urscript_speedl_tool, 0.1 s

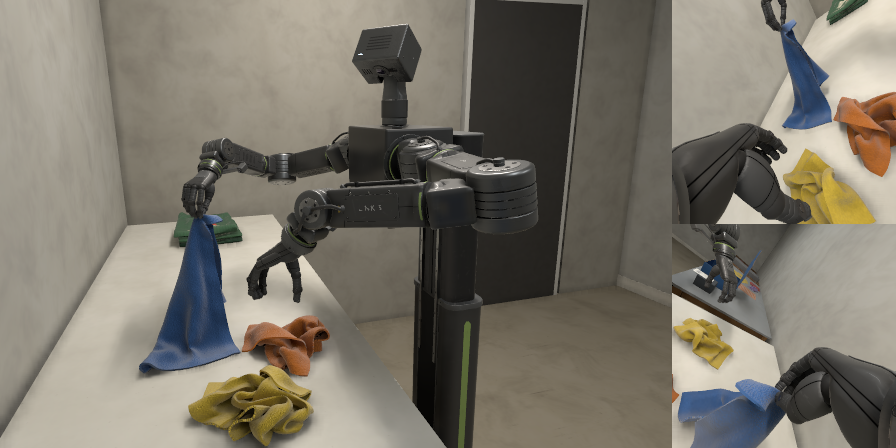R -344 254 1156, -5 97 -25, -22 -26 -94, 0, tips 13 40 101, 17 53 106, 3 53 105, -11 46 103, -23 47 92. L -114 339 827, 0 100 0, 92 0 -40, 61, tips 12 -3 105, 18 -77 105, 3 -76 105, -11 -77 103, -23 -78 91. Base. Camera 1372, 0 24 97, 100 2 0

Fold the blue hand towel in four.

speedl(in_tool([0.000, 0.000, 0.000, 0.00, 0.00, 0.00]), a=5) # right
rq_move(255) # right
set_thumb([0.000, 0.000, 0.000]) # right
set_index([0.000, 0.000, 0.000]) # right
set_middle([0.000, 0.000, 0.000]) # right
set_ring([0.000, 0.000, 0.000]) # right
set_little([0.000, 0.000, 0.000]) # right
speedl(in_tool([0.000, 0.000, 0.000, 0.00, 0.00, 0.00]), a=5) # left
rq_move(60) # left
set_thumb([0.000, 0.000, 0.000]) # left
set_index([0.000, 0.000, 0.000]) # left
set_middle([0.000, 0.000, 0.000]) # left
set_ring([0.000, 0.000, 0.000]) # left
set_little([0.000, 0.000, 0.000]) # left
set_base([0.000, 0.000, 0.00])
